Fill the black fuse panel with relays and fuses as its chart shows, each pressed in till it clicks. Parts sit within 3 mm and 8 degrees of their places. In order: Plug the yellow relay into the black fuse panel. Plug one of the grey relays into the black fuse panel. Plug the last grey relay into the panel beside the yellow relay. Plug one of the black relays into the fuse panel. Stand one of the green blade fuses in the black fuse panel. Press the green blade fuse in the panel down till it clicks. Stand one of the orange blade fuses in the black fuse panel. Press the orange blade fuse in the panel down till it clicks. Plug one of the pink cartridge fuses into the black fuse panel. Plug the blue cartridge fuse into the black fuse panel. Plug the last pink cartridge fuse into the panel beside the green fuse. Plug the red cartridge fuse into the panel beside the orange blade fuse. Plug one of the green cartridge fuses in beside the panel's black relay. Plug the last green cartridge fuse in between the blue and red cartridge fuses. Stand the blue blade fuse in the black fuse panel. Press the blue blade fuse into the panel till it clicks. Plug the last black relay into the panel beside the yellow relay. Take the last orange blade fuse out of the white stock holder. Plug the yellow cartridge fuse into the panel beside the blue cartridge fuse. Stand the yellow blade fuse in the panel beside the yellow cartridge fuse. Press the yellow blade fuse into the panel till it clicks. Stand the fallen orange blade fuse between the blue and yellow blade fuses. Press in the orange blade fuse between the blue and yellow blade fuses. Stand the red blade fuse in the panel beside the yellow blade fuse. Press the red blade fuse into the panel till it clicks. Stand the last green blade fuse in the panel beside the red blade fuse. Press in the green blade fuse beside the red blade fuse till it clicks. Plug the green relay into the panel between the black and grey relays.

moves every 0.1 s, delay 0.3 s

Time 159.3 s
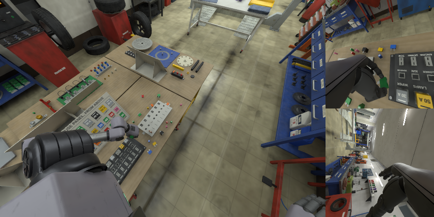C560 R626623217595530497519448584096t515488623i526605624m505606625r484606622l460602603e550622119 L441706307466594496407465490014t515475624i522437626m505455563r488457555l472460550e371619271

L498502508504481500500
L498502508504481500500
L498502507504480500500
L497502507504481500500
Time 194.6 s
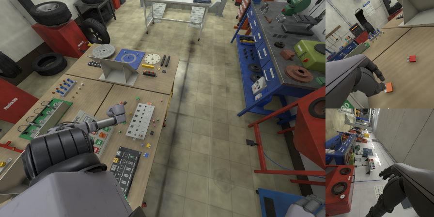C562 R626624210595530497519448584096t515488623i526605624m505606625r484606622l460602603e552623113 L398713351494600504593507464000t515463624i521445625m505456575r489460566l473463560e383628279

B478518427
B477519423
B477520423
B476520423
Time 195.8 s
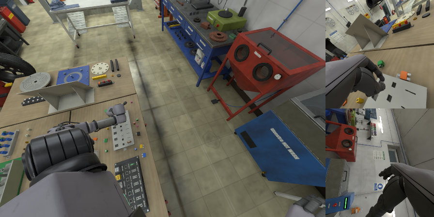C561 R627621213595530497519448583096t515488623i526605624m505606625r484606622l460602603e553620116 L400710355494600504593507464000t515463624i521445625m505456575r489460566l473463560e384625284

hold
hold
hold
hold
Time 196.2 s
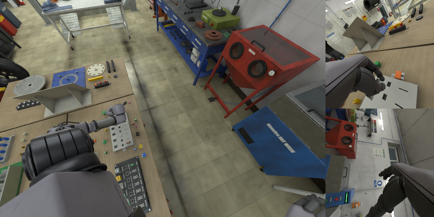C561 R626624214595530497519448584096t515488623i526605624m505606625r484606622l460602603e551622116 L398712354494600504593507465000t515463624i521445625m505456575r489460566l473463560e383627283

L494501493497498501500t500503500i500497500
L488502484493496502500t500506500i500493500
L481502476489493504500t500509500i501491500
L477502472486492504500t500511500i501490500
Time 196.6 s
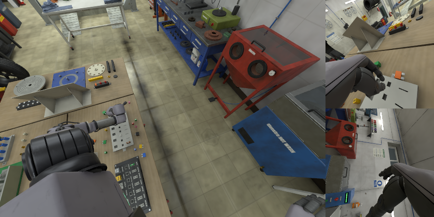C561 R626624214595530497519448584096t515488623i526605624m505606625r484606622l460602603e551622116 L398712354494600504593507465000t515463624i521445625m505456575r489460566l473463560e383627283

L475503469484491504500t500511500i501489500
L474503467484491505500t500509500
L474502467484491505500t500505500
L473502466484491505500
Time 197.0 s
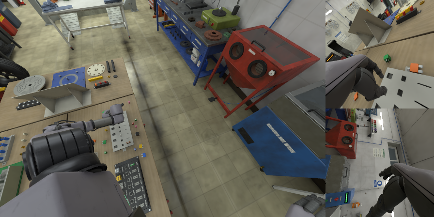C561 R626624214595530497519448584096t515488623i526605624m505606625r484606622l460602603e551622116 L389713343490599487596506473014t515474624i522434625m505456575r489460566l473463560e380624284

L472501466484490504500
L473502465484490504500
L472501465484490504500
L472502465485490504500
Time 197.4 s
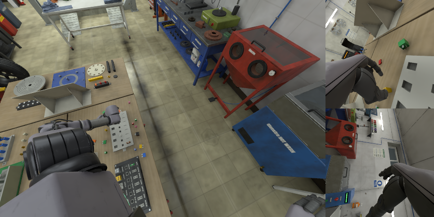C561 R626624214595530497519448584096t515488623i526605624m505606625r484606622l460602603e551622116 L378714328486592463598508484023t515480624i523428625m505456575r489460566l473463560e378621284

L472501466485490504500
L474501468486491503500
L479501474489492502500
L484500480492494502500
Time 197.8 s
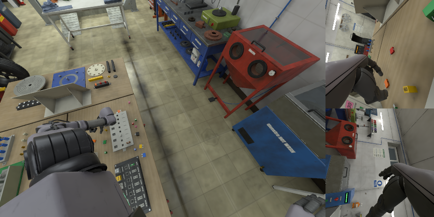C561 R626624214595530497519448584096t515488623i526605624m505606625r484606622l460602603e551622116 L366714312489581442599512497023t515480624i523428625m505456575r489460566l473463560e377620283

L492500490
hold
L500500500
hold
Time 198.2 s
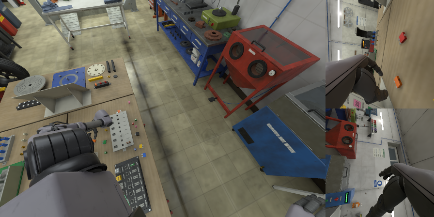C561 R626624214595530497519448584096t515488623i526605624m505606625r484606622l460602603e551622116 L358714301493571430599515505023t515480624i523428625m505456575r489460566l473463560e377621282

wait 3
L499509499
L497518498
L498524497
L499522499500501500500
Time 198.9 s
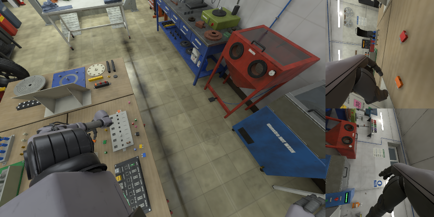C561 R626624214595530497519448584096t515488623i526605624m505606625r484606622l460602603e551622116 L358714301493571430599515505023t515480624i523428625m505456575r489460566l473463560e377621281

L501519500
L501514500
L500509500
L500506500500500500500
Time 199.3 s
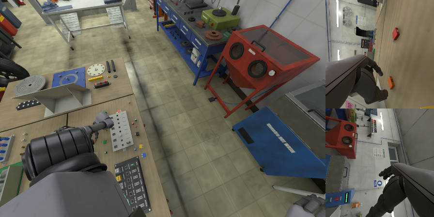C561 R626624214595530497519449584096t515488623i526605624m505606625r484606622l460602603e551623116 L357723300493571429599515505023t515480624i523427625m505456575r489460566l473463560e385630279

hold
hold
Lt502500501
Lt502497501i500502501
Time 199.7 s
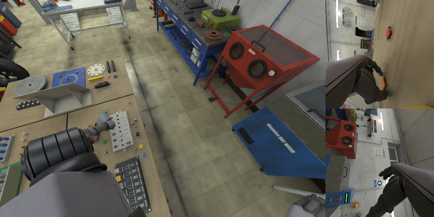C561 R626624214595530497519448584096t515488623i526605624m505606625r484606622l460602603e551623116 L357727300493570429599515505023t514480624i523427625m505456575r489460566l473463560e391635280

Lt502495500i500503500
Lt502494500i499504500
Lt502494500i499505500
Lt502495500
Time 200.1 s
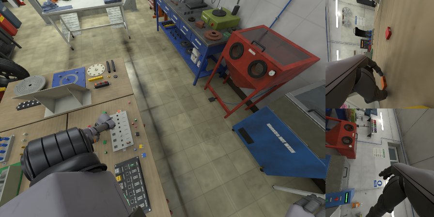C561 R626624214595530497519448584096t515488623i526605624m505606625r484606622l460602603e551623116 L357727300493570429599515505022t513479624i523428625m505456575r489460566l473463560e391635280

Lt502495500i500505500
Lt502499500i500502500
Lt502495499i500506499m500500499l500500499
Lt502490497i499510497m500500497r500500497l500500497
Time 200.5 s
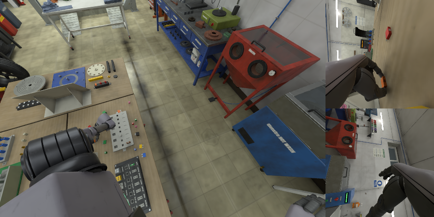C561 R626624214595530497519448584096t515488623i526605624m505606625r484606622l460602603e551622116 L357727300493570429599515505014t513474625i522433626m505456575r489460566l473463560e391635280

Lt502488497i499512496
L500500499m500500497r500500497l500500497
L500498500t502488497i499512496m500500497r500500497l500500498
L500490500t502490498i499510497m500500497l500500498
L500479501t502493499i499507499m500500497r500500497l500500498
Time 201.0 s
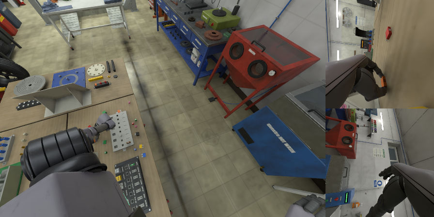C561 R626624214595530497519448584096t515488623i526605624m505606625r484606622l460602603e551622116 L357727300493570429599515505012t514472624i522434626m505456572r489460563l473463558e391635280

L500471501500501499500t502494499i500506499m500500497l500499498
L504468501499502497500t502492498i499507498m500500497r500499498
L510472502498505493500t502491498i500509497m500500497l500499499
L517480504498509488500t501490498i499510497m500499498r500499498l500499498
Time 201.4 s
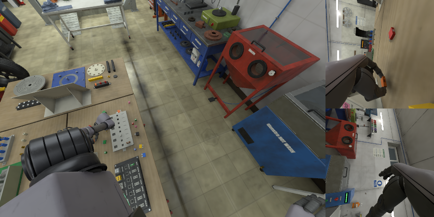C561 R626624214595530497519448584096t515488623i526605624m505606625r484606622l460602603e551622116 L357723300493571430599515505013t513473624i522434626m505456568r489460560l473463555e385631279

L521488504497511485500t502489497i499511497m500499498r500499498
L523493504497511484500t502488497i499512497
L523497505498511484500t502490498i499510498r500499499l500499499
L523498505498511483500t502489498i499512497m500500499r500499499
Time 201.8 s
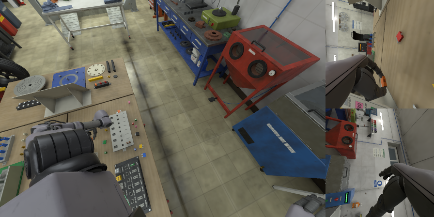C561 R626624214595530497519448584096t515488623i526605624m505606625r484606622l460602603e551622116 L361712301493571430600506496013t513473624i522434625m505456565r488459558l473461553e373616282

L523499505498511484500t502490498i499511497
L523500505498511484500t502491498i499509497
L523500505498512484500t502492498i499508498
L523500504498511484500t503493498i500506498m500500501r500500501
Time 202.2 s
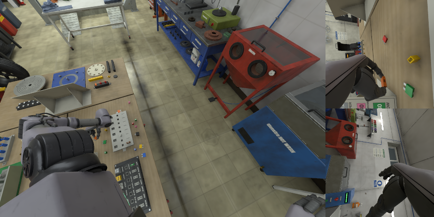C561 R626624214595530497519448584096t515488623i526605624m505606625r484606622l460602603e551622116 L371710303498569428596482480013t513473624i522434626m505455563r488458556l472460551e370607287

L524501504499511484500t503494499i500505499m500500502r500501502l500501501
L524501504499511484500t502494499m500500503l500501502
L524501504499511484500t501493499i500507498r500501502
L524501505499511484500t500492498i499509497r500500501
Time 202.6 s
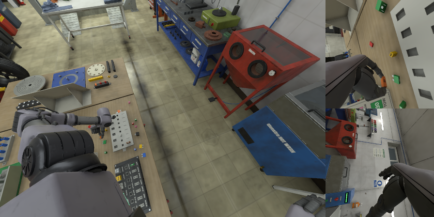C561 R626624214595530497519448584096t515488623i526605624m505606625r484606622l460602603e551622116 L381710305501567426585460465013t513473624i522434626m505455563r488457556l472460551e369601291

L524501505500512484500t501493499i500508498
L524500504500511484500t501494499i499505499
L525500504500511484500t502493499i500506499
L525500504500511484500t502494499i500506499
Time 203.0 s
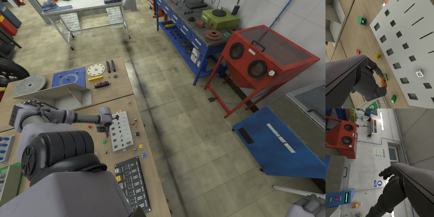C561 R626624214595530497519448584096t515488623i526605624m505606625r484606622l460602603e551623116 L391710307504566425566442453013t513473624i522434626m505455566r488458558l473461553e369598295

L525500503500512484500r500500501
L524499503500511484500
L524499503501511483500t501494499
L524499503501511483500
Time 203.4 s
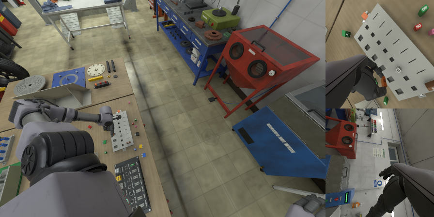C561 R626624214595530497519449584096t515488623i526605624m505606625r484606622l460602603e551623116 L402710308506564424542429444013t514473625i522434626m505455566r488458558l473461553e370595298

L524498503502511484500t501492498i500508497r500500499
L525498503502510484500t501493498i500507498
L525497502502511484500t501494499i500506499
L524497501503511484500
